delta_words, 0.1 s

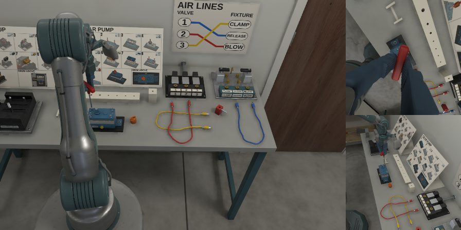R -296 864 941, 0 100 0, 68 0 73, 17. Camera 1928, 4 73 68, 100 -6 0

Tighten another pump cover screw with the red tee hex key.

R up 11 away 1 ccw 27 close 17
